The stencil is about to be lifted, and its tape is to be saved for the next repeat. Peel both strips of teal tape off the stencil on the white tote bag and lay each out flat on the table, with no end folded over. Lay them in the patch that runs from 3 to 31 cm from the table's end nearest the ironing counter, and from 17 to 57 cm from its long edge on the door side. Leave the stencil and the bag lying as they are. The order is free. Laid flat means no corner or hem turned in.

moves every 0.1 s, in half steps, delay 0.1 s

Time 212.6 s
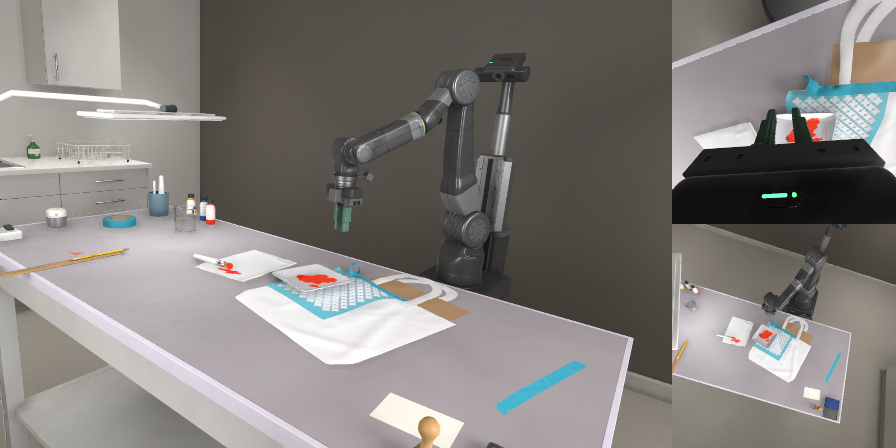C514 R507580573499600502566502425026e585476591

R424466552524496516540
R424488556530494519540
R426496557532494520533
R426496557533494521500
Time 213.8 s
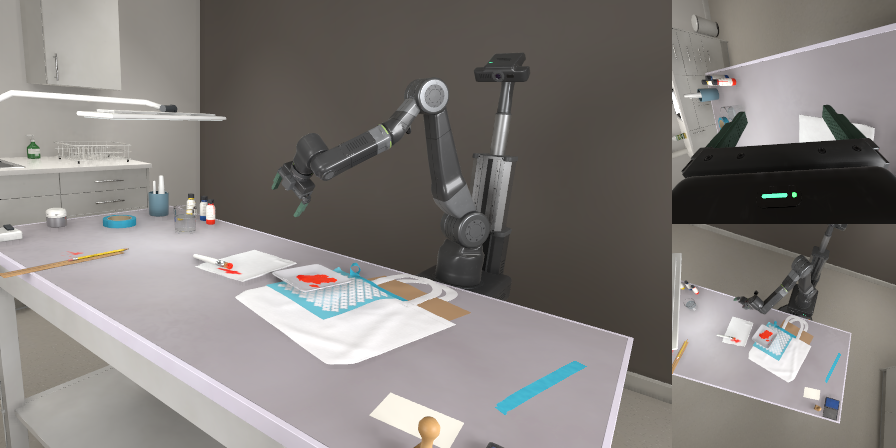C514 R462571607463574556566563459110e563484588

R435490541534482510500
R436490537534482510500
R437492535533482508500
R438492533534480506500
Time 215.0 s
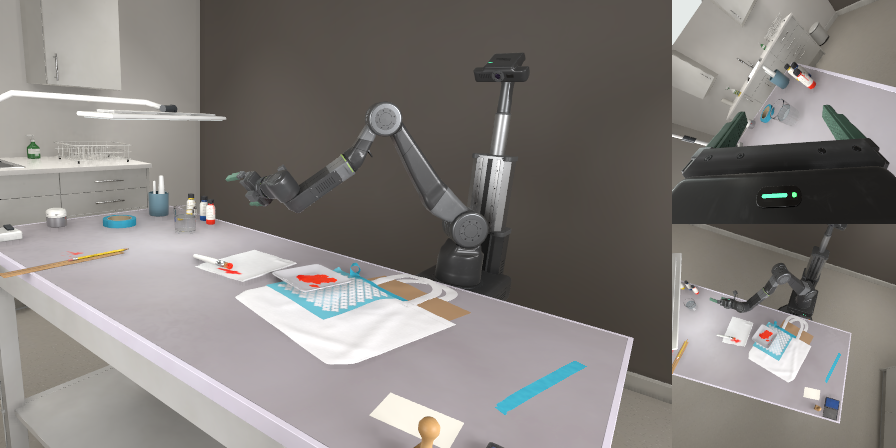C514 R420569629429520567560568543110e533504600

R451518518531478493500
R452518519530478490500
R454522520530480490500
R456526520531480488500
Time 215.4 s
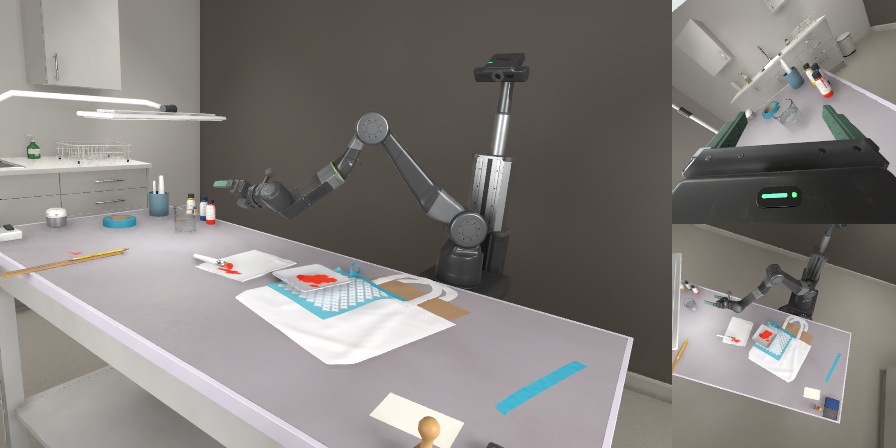C514 R409574634420511559555551566110e526511607

R457530518529480486500
R461532519527480485500
R463534520527480485500
R464538521528480483500
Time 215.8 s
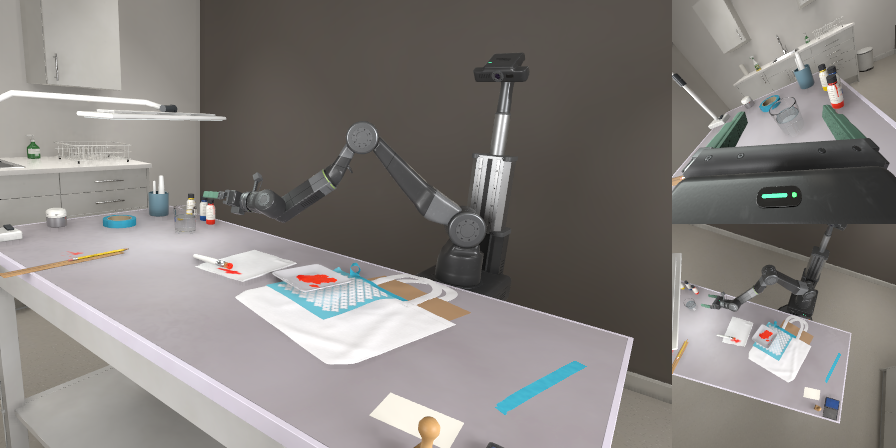C514 R399581638413508549549529582110e521519614

R466538521528480483500
R469538520526482485500
R478532516521486486500
R486524512516490490500
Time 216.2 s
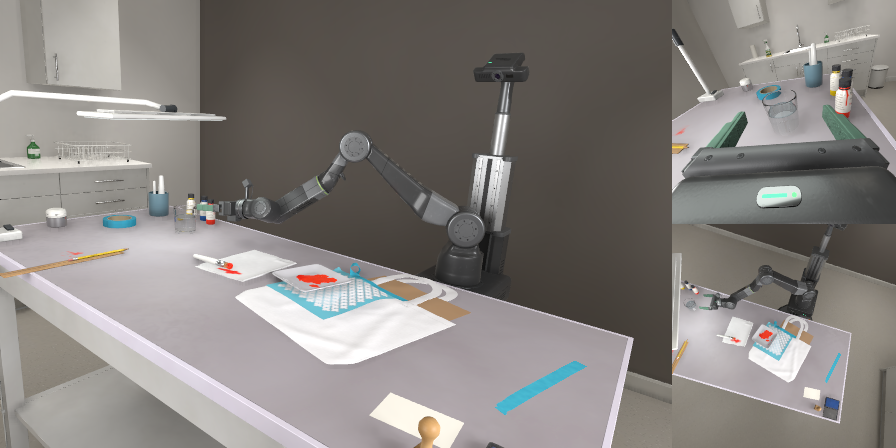C514 R392589643409510539540506592110e518526621

R494510506508494494500
hold
hold
hold
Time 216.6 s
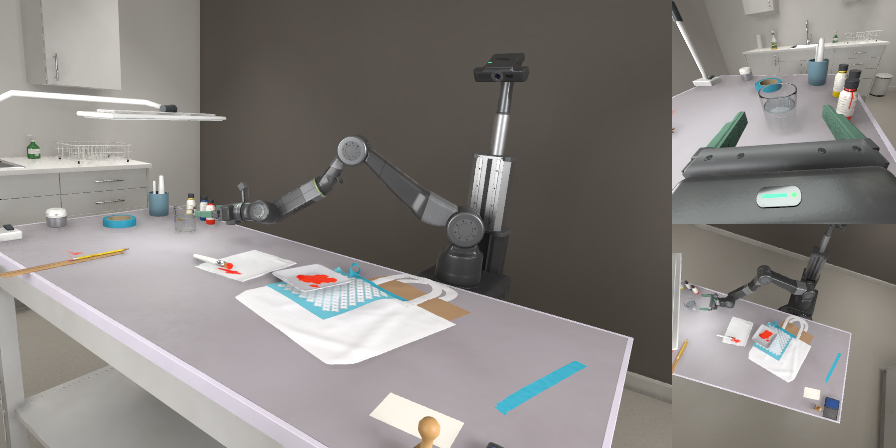C514 R390592644408512536537500593110e517527622

hold
hold
hold
R502496499
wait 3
R485504502
R466512502
R455518503
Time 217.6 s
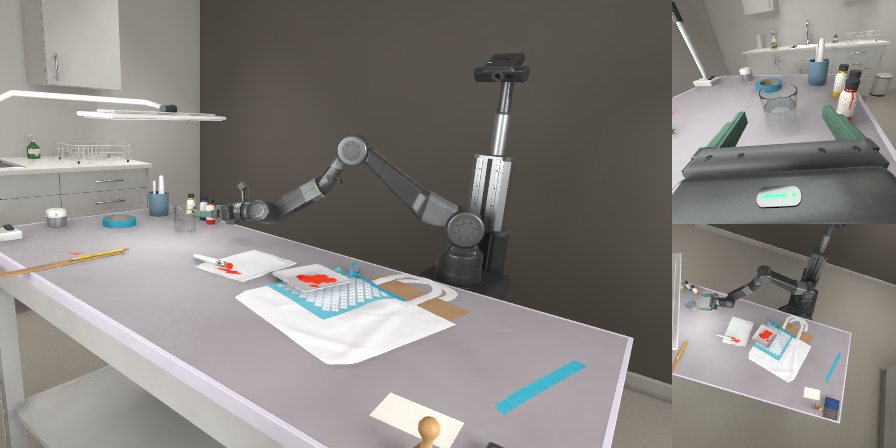C514 R388592644408512536537500593110e515531623

R453514504501498502500
R458510508
R462508509
R465504510
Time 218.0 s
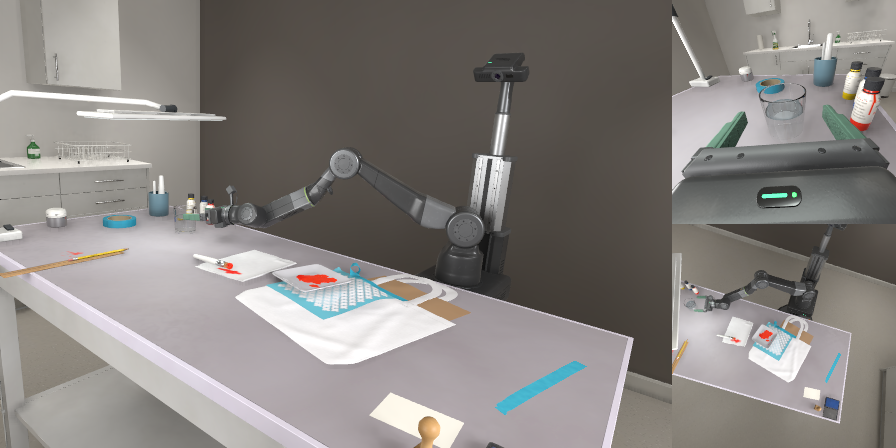C514 R378596646407512536536500593110e510542623

R467502511
R467502513
R467502513
R471502512
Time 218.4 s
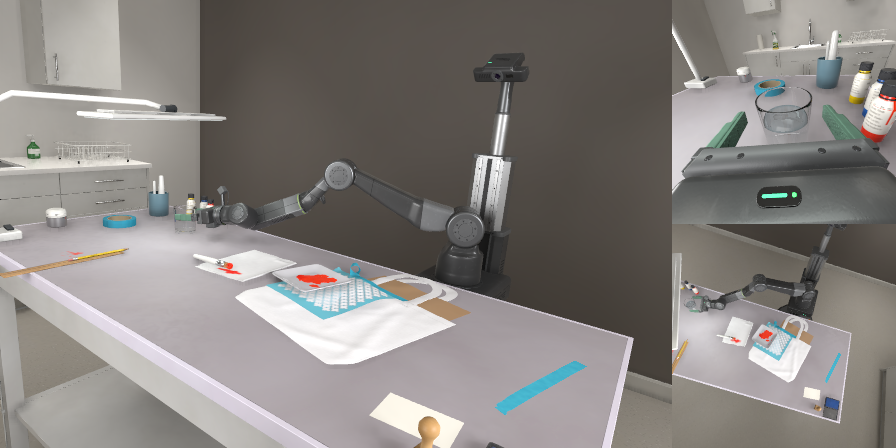C514 R370597649407512536536500593110e507553624

R476500509
R488498505
hold
hold
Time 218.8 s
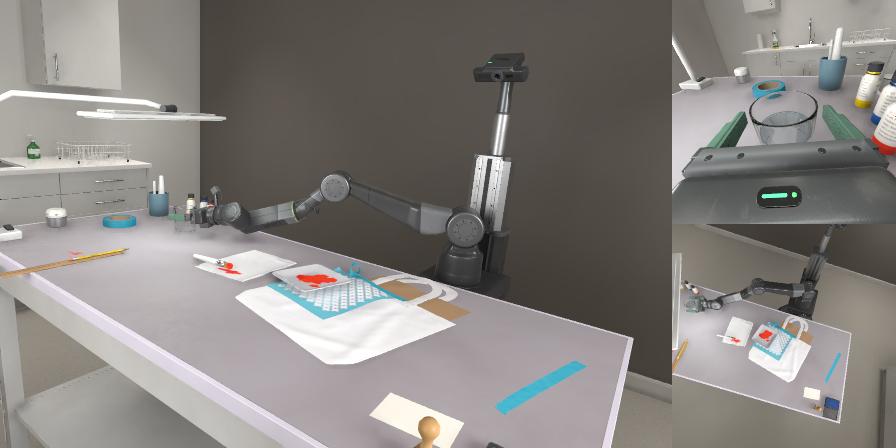C514 R365598650407512536536500593110e506559624

hold
R502498501500500500460
R502498501500500500460
R504498499500500500460
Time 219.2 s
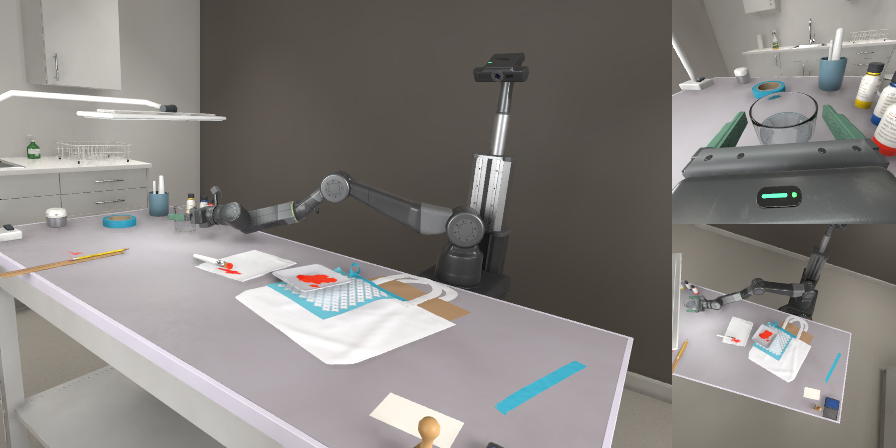C514 R365598650407512536536500593110e506559624

R504498499
hold
R504498501500500500460
R504498499500500500490
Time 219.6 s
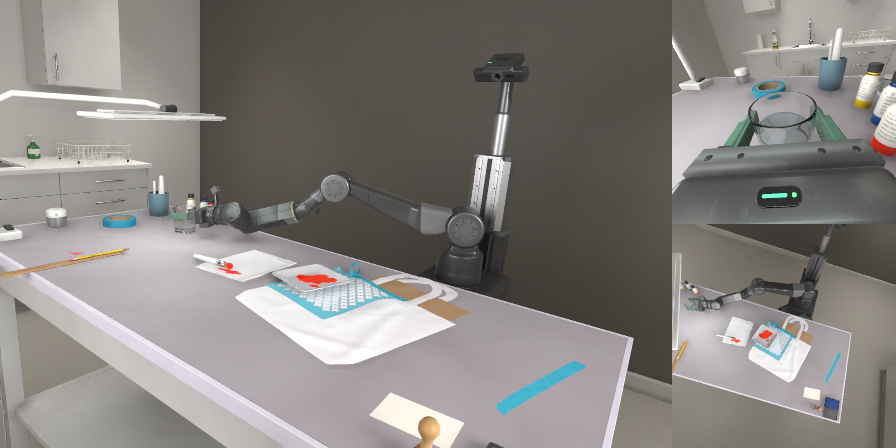C514 R365598650407512536536500593078e506559624

R504498499500500500490
R502498499500500500490
hold
hold
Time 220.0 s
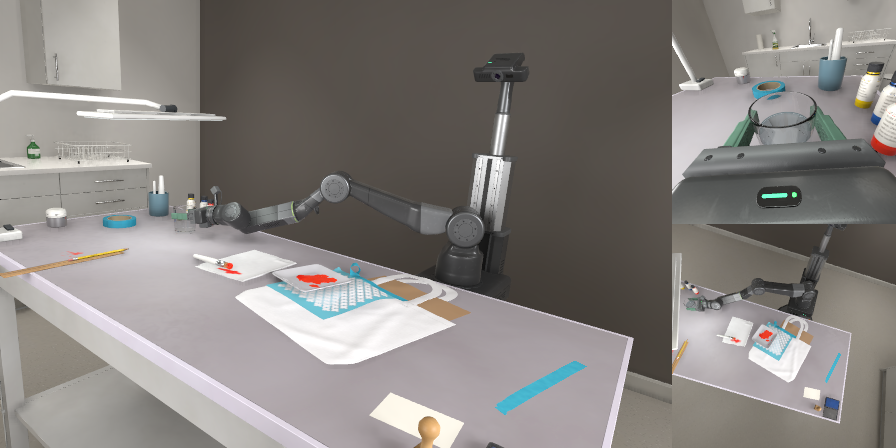C514 R365598650407512536536500593078e506559624

hold
hold
hold
R504488499
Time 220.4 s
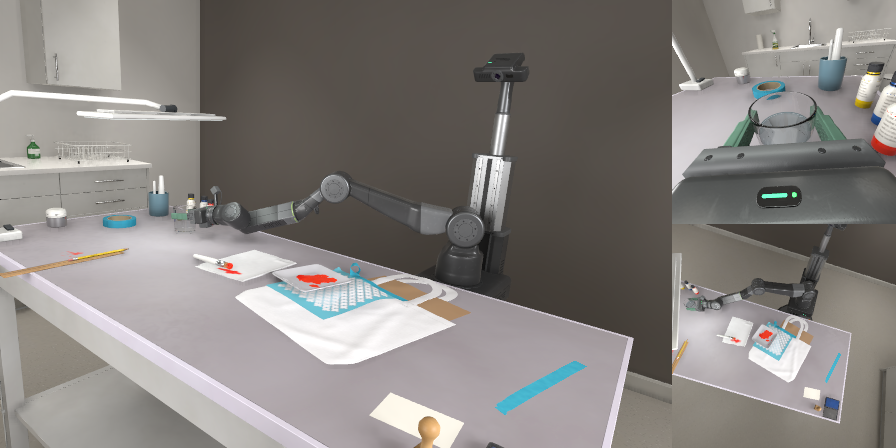C514 R365598650407512536536500593078e505559624

R506476500501498498500
R509464498
R513458500
R513462498
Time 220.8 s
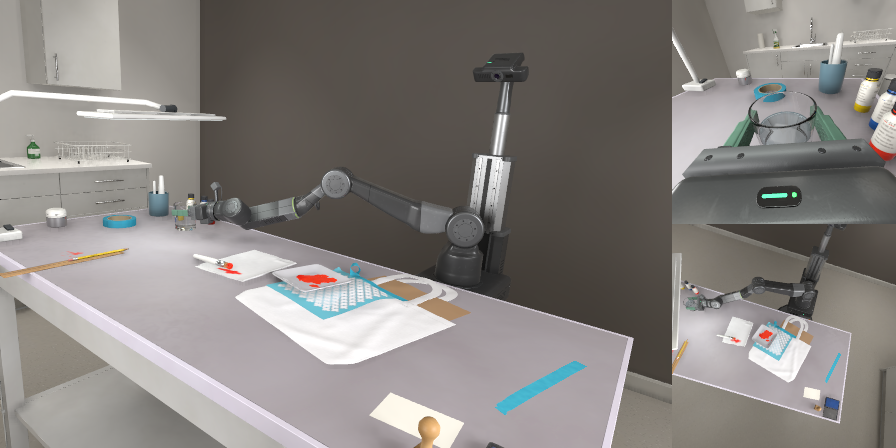C514 R366593650407513535535500594078e507553624

R513466498
R511480499
R506490500
hold
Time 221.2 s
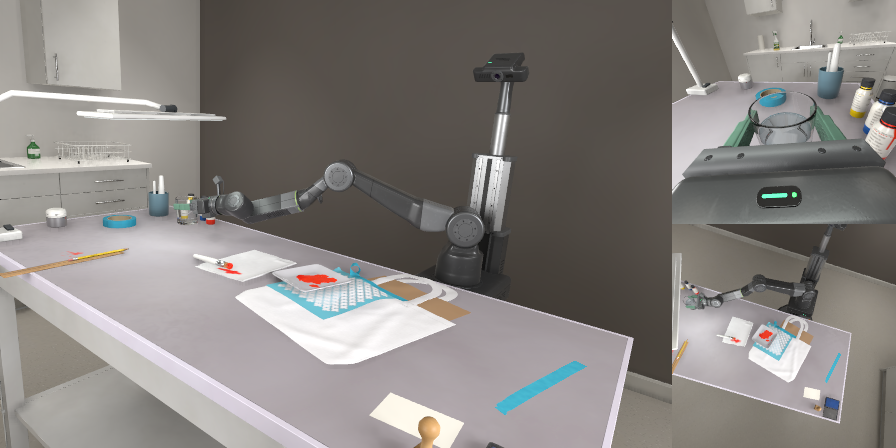C514 R368589649407513535535500594078e508549624

hold
R511490493
R519488487
R527482479
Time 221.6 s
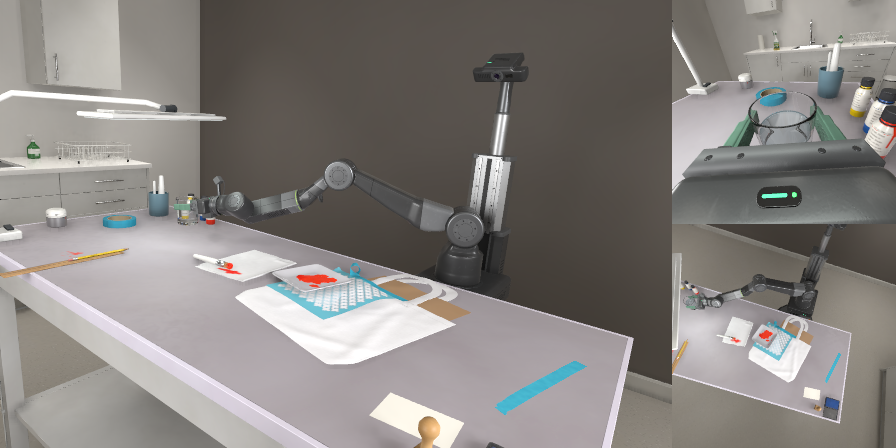C514 R368588648407512535535500594078e508548624

R535482473
R542478465
R550478459499502502500
R558476453
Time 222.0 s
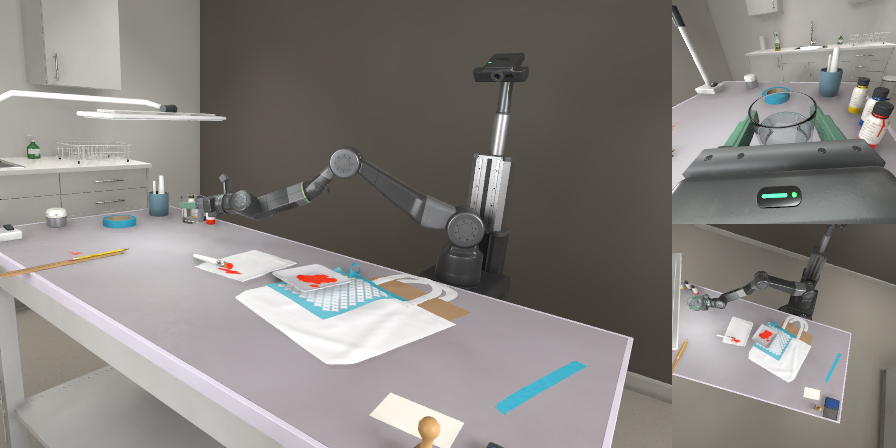C514 R377585640407512535536500593078e513534619

R564478448500498500500
R569482444500496500500
R571488444500496500500
R572490442500496500500
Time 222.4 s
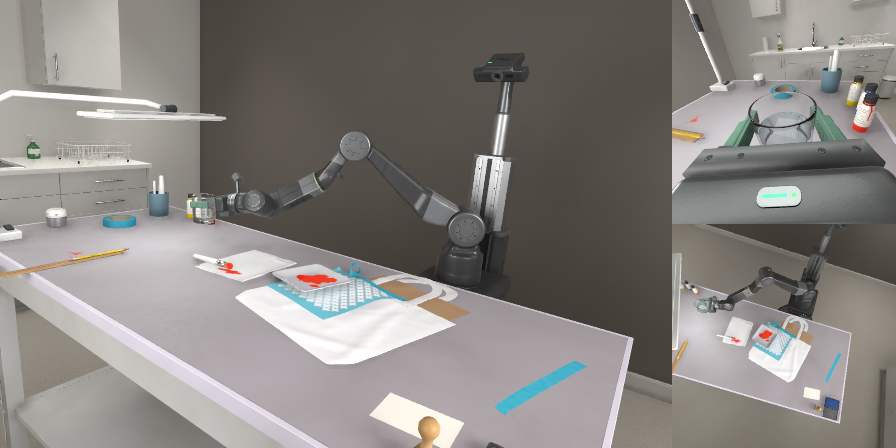C514 R389582630407512534534500594078e518523615

R572490442499494502500
R572490442499494502500
R570490442500494500500
R571490444500496500500
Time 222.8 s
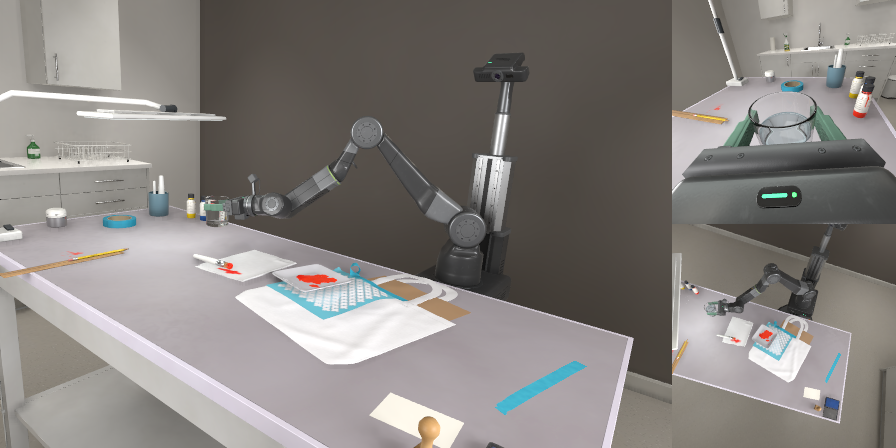C514 R406580615405512529530500596078e528510608

R572492442500496500500
R572492442500494500500
R570492442500494500500
R571492444500494500500
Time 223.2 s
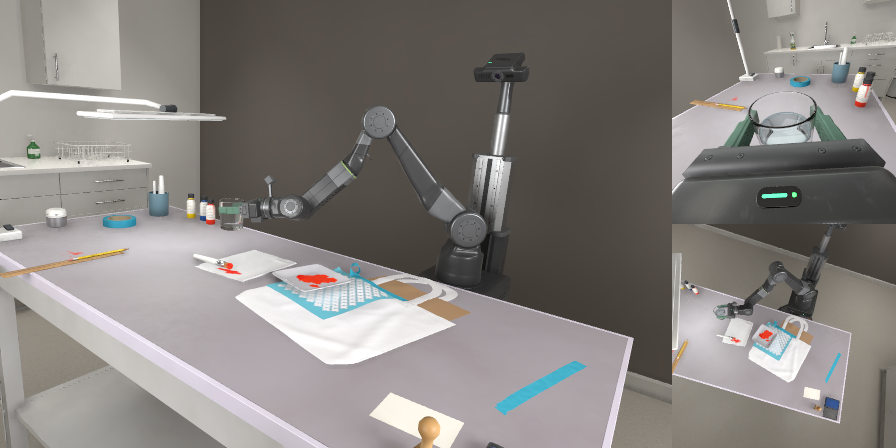C514 R420579603404512526526500597078e535502602

R572494442500492500500
R572496442499490502500
R572496442499490502500
R572496442500490500500
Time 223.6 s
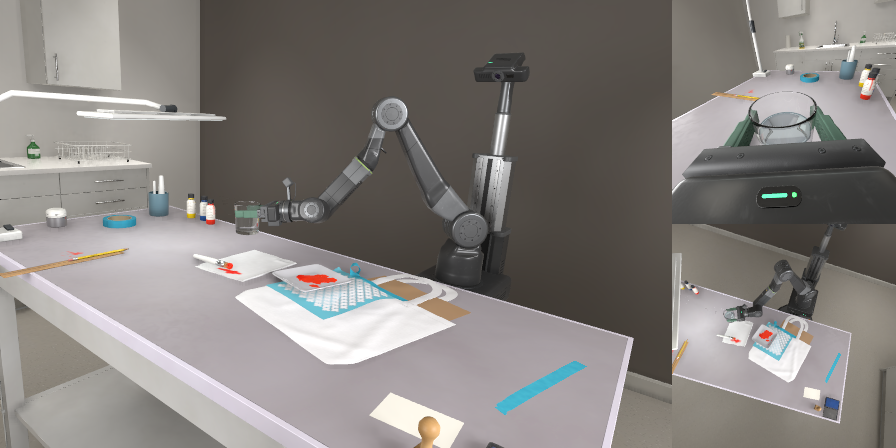C514 R435579590403512519519501598078e542496597

R574498443502490501500
R574498443502490501500
R572498442500490500500
R572496442500488500500
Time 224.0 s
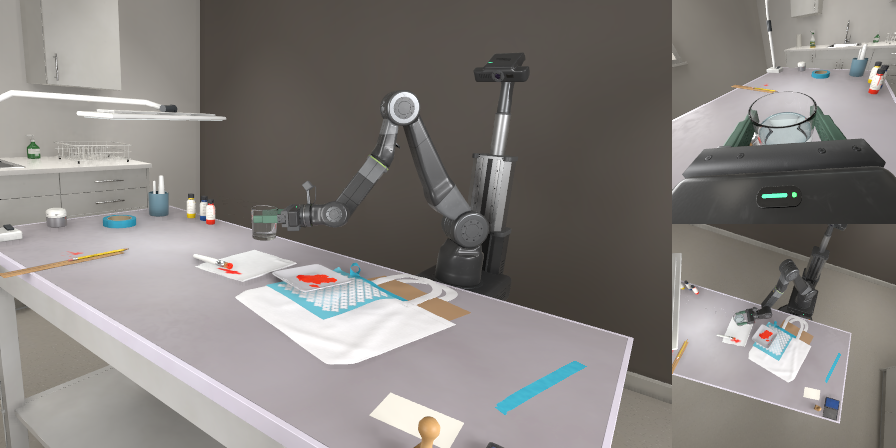C514 R450579577402513512512500599078e549492592

R574496441499488502500
R574498441499490502500
R572498442500490500500
R571498446500490500500
